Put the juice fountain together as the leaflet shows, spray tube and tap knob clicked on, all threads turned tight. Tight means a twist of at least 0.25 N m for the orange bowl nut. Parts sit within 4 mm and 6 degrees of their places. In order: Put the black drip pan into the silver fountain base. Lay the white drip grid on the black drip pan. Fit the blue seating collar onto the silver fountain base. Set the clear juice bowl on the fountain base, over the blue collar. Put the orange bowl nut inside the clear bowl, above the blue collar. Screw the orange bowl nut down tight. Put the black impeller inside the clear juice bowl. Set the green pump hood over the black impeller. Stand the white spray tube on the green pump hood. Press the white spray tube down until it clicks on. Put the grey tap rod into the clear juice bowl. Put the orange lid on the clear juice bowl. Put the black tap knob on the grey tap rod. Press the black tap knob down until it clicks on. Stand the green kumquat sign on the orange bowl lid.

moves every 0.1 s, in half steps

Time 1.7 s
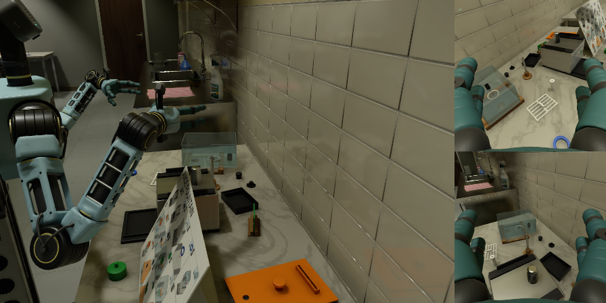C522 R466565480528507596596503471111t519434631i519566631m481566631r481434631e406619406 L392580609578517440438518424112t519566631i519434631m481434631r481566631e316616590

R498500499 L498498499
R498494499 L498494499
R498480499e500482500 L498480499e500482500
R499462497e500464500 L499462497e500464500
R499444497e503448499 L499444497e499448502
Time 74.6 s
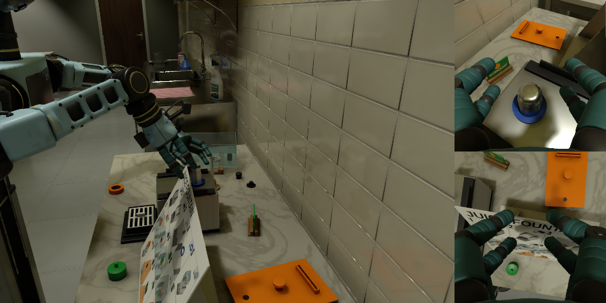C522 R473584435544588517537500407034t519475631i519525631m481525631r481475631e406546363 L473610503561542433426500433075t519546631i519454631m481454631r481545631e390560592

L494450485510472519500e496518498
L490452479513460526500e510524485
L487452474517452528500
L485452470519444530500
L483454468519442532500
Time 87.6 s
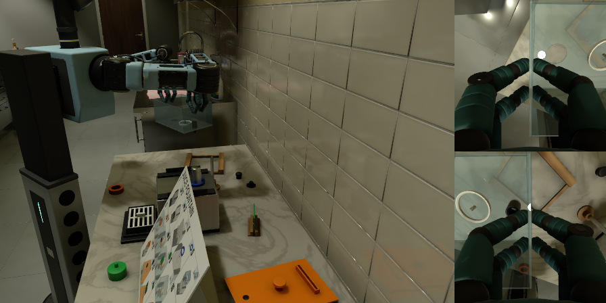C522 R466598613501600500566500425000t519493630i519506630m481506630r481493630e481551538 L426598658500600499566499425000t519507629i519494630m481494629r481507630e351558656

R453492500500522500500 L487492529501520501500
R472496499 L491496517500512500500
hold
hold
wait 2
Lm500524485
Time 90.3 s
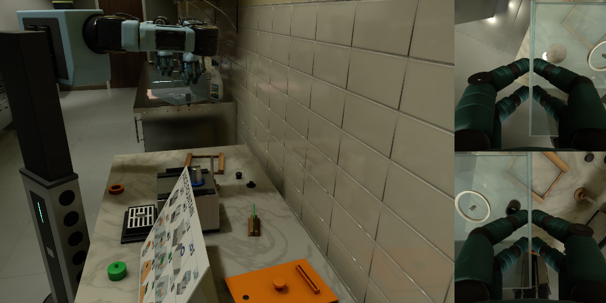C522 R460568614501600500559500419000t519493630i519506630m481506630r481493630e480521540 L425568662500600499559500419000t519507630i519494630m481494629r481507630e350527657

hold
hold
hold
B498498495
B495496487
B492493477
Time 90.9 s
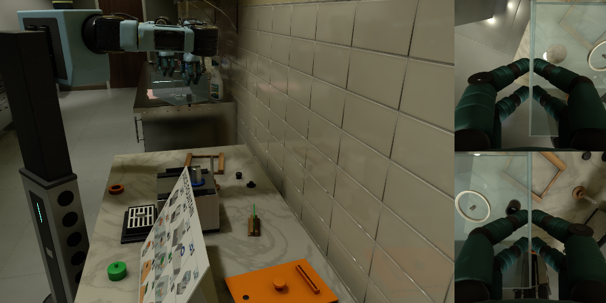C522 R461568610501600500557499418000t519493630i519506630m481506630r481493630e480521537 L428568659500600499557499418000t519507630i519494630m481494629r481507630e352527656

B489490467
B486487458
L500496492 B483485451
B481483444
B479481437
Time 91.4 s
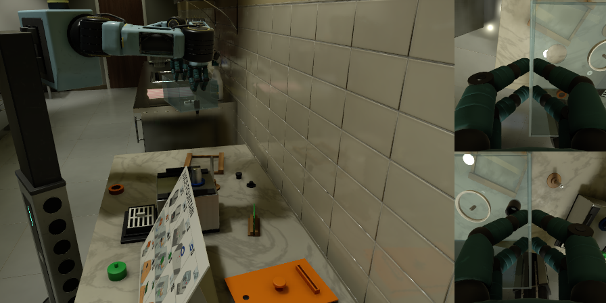C522 R472568578501600500541500409000t519493630i519506630m481506630r481493630e477521506 L448568632500600499541500409000t519507630i519494630m481494629r481507630e370527644

B476480431
B474479427
B473478423
R496496496500500500500 B473477420
B472476419
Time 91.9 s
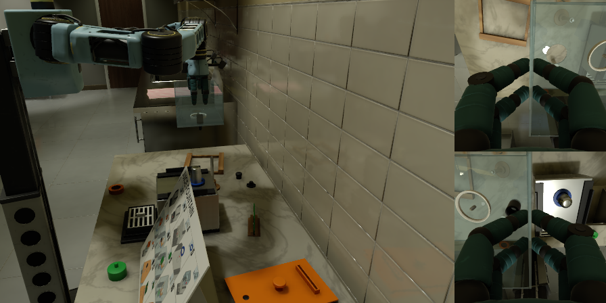C522 R476568524500600500513500401000t519493630i519506630m481506630r481493630e461521455 L468568583499600500514500401000t519507630i519494630m481494629r481507630e397527618

B472476420
B472477421
R496496501 B473478422
B474478425
B476479430
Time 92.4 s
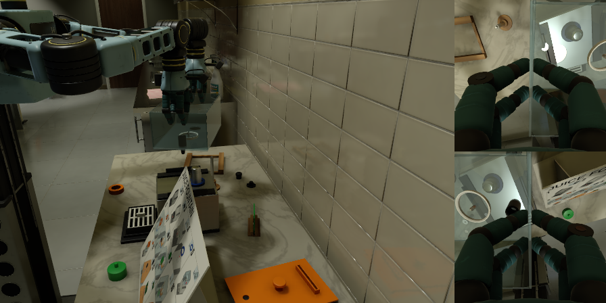C522 R464568471500600500484500401000t519493630i519506630m481506630r481493630e429521409 L473568530499600500484500401000t519507630i519494630m481494629r481507630e416527583

B478481436
B480483443
B482485450
B485487457
Rt500517491i500472481r500529481 B489490466
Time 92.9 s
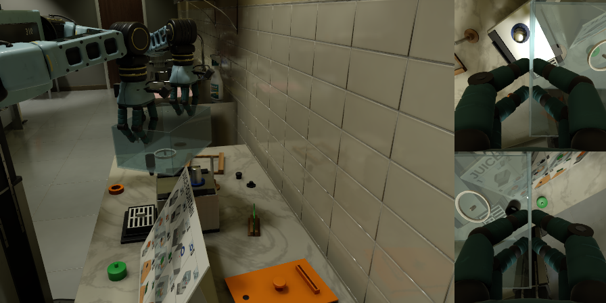C522 R447568439500600500465500406000t519493630i519506630m481506630r481493630e399521384 L468568494499600500465500406000t519507630i519494630m481494629r481507630e422527557

B492493475
B495495484
hold
hold
hold
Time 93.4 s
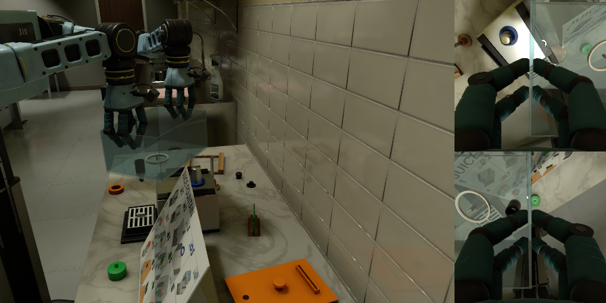C522 R443568433500600500461500408000t519493630i519506630m481506630r481493630e391521378 L466568488499600500462500408000t519507630i519494630m481494629r481507630e423527550

hold
hold
hold
Li500529479m500522487r500470480
hold
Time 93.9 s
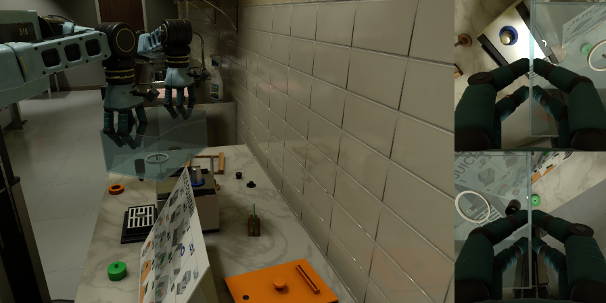C522 R443568433500600500461500408000t519493630i519506630m481506630r481493630e390521378 L466568488499600500462500408000t519507630i519494630m481494629r481507630e423527550

hold
R493494514500506500500 L504494509500506500500
R485492526500514500500 L509492514500514500500
R476486546500524500500 L518486525500524500500
R467484565500534500500 L528484533500534500500
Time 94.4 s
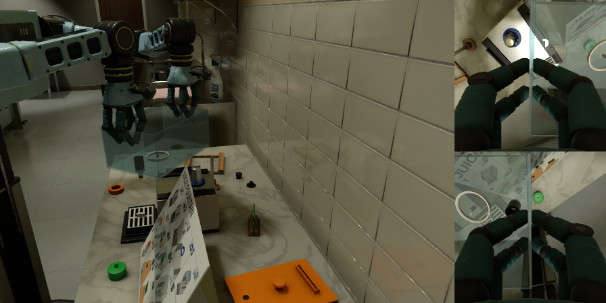C522 R441567438500600500453500412000t519493630i519506630m481506630r481493630e392521379 L469567490499600500454500411000t519507629i519494630m481494629r481507630e423527550

R460484587500542500500 L535484539500544500500
R457488602500550500500 L540486542500550498500
R455500612500554500500 L540500542500554498500
R459514618500556500500 L540514540500556498500
R462536623502556500500 L536536535500558500500
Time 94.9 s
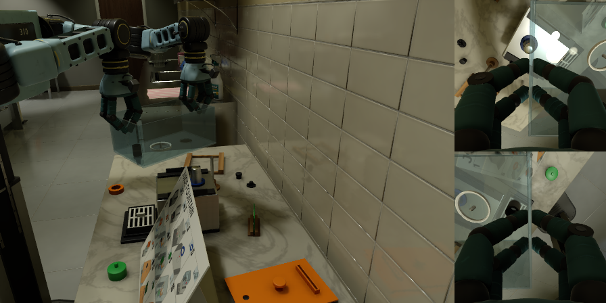C522 R433567460500600499425500434000t519493630i519506630m481506630r481493630e399522390 L478567498499600500425500433000t519507629i519494630m481493630r481507630e423524551

R464554625502556500500 L532554532500558500500
R469570626502556500500 L527570529500558500500
R473578625502554500500 L523578528500556498500
R479574615502550500500 L517576523500550498500
R481566600502544500500 L512568518502544498500
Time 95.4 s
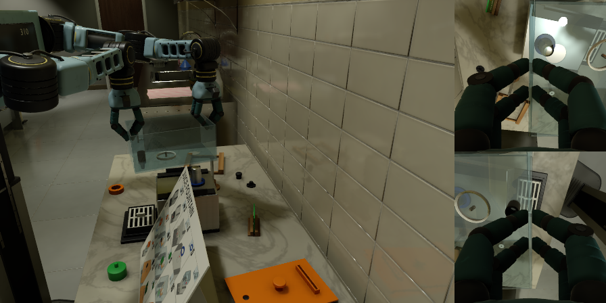C522 R428582485500600499405500467000t519493630i519506630m481506630r481493630e407529410 L484582504499600500406500467000t519507629i519494630m481493630r481507630e423527551

R486550575502534500500 L505552511502534498500
R489534552502524500500 L502536508500524500500
R494520526 L499518504500514500500
R496508511 L498506500
hold
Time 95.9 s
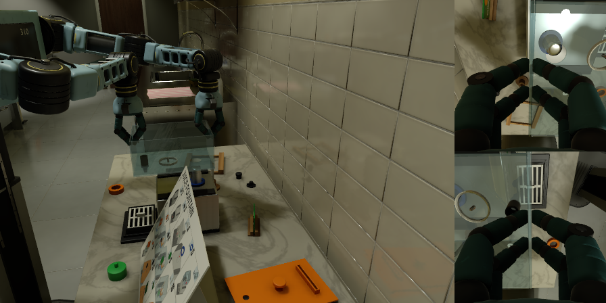C522 R427589495500600500402500481000t519493630i519506630m481506630r481493630e408534420 L485588506499600501402500480000t519507629i519494630m481493630r481507630e422530550

hold
hold
R494510493 L493510497
R492524494500500498500 L493524495500500498500
R492534494 L493532495
R495534495 L495532497
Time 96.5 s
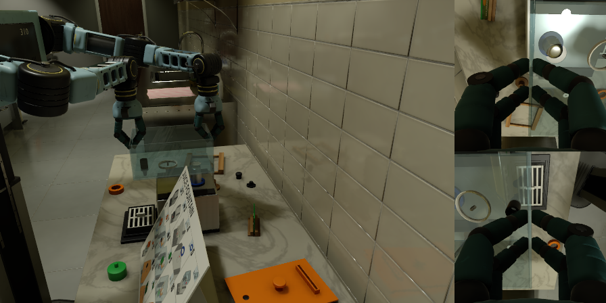C522 R426592494500600500402500481000t519493630i519506630m481506630r481493630e407535420 L484592505500600501402500480000t519507629i519494630m481493630r481507630e422532550

R497532497 L496530499
R497532497 L496532501
R495536497 L496536501
R496538499 L496538501
R498536498 L496536499
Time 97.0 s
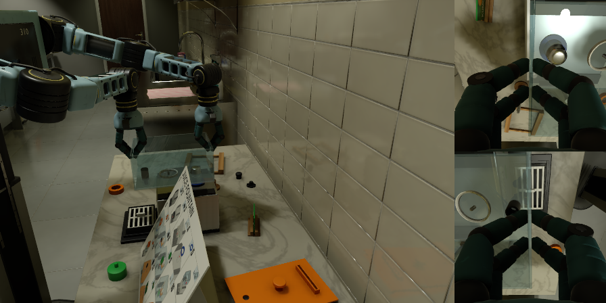C522 R426600494501600500402501481000t519493630i519506630m481506630r481493630e406538420 L484599505500600501402500480000t519507629i519494630m481493630r481507630e421535548

R498534498 L496534499
R496530499 L496528499
R498524498 L496522499
L496512501
hold
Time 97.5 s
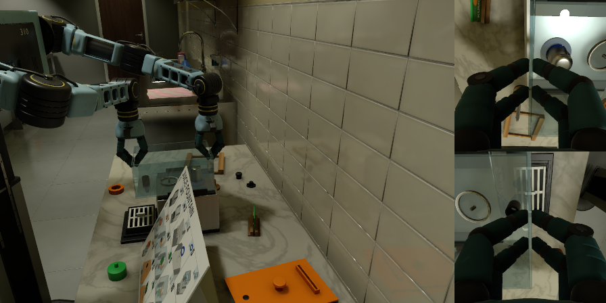C522 R426606494501600500402501481000t519493630i519506630m481506630r481493630e405541421 L484606505500600501402500480000t519507629i519494630m481493630r481507630e421537547

R495500497 L496500499
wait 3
R498498498
hold
hold
R498498500
hold
Rt500517492m500471480r500529480
R498498498
hold
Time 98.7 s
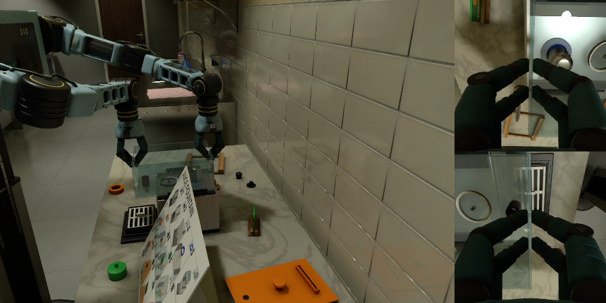C522 R426606494501600500402501481000t519493631i519506630m481506630r481493630e405541421 L484606505500600501402500480000t519507629i519494630m481493630r481507630e421537546

Rt500512494i500479488m500479487r500522487 L496500501t500488494i500522486m500516491r500478487
Rt500504498i500494497m500493497r500507497 Lt500496499i500507497m500505498r500493497
Rt500499500i500501500m500501500r500499500 Lt500501500i500499500m500499500r500501500
Rt500497500i500503500m500503500r500497500 Lt500503500i500497500m500497500r500503500
Rt500495500i500505500m500505500r500495500 Lt500505500i500494500m500495500r500506500
Rt500487500i500513500m500513500r500487500 Lt500512501i500487500m500488501r500513500
Rt500489500r500489500
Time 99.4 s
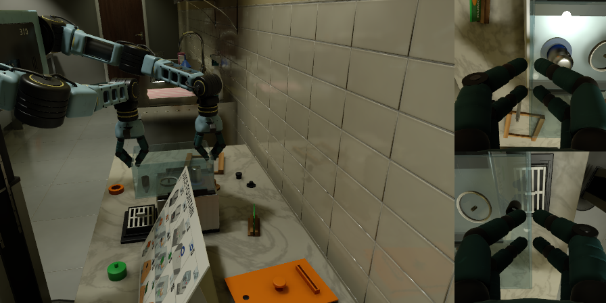C522 R426606494501600500402501481010t519486631i519513631m481513631r481487631e405541421 L484606505500600501402500480010t519514630i519487631m481487630r481514631e421537546

Rt500493500i500508500m500508500 Lt500507501i500492500r500507500
Rr500497500 Lt500502500
hold
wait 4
R498500498 L495496497
R497500497
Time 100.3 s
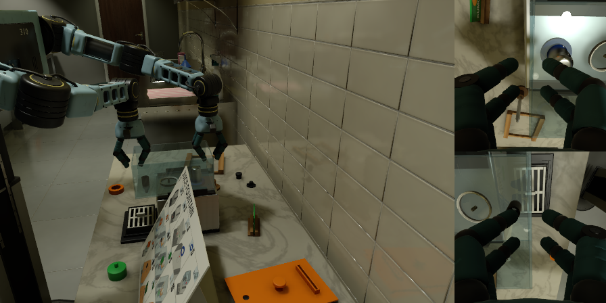C522 R426606494501600500402501481025t519479631i519520631m481521631r481479631e405541421 L484606505500600501402500480025t519521631i519479631m481480631r481520631e421537546

L495496497
hold
hold
R498498498 L496496499t500502500i500498500m500498500r500502500
R498486498 L496482499t500514500i500486500m500486500r500514500
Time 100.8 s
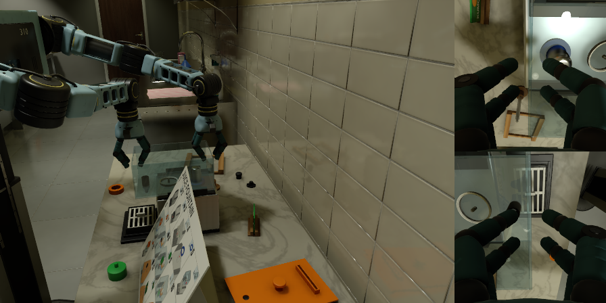C522 R426606493501600500402501481025t519479631i519520631m481521631r481479631e405541420 L484606505500600501402500480027t519522631i519478631m481479631r481521631e421537546

R498470500 L496466501t500517500i500483500m500483500r500517500
R498454498500498500500 L496452501
R499442496500496498500 L492446502
R505432478497488497500 L479444507
R511426457495480495500 L459444519
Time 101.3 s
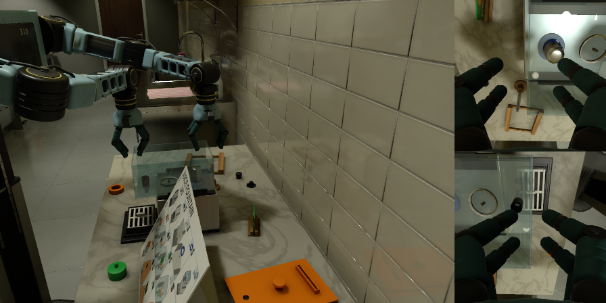C522 R427595492502600499403502477025t519479631i519520631m481521631r481479631e406537419 L483596506501600501402501480059t519538631i519463631m481463631r481537631e421534551

R515422429492468492500 L437448541
R518424408489458488500 L417454561500496500500
R520428395489452486500 L402472577500490502500
R518434387486446485500 L396488585498482502500
R517438383486442483500 L394508585499476504500
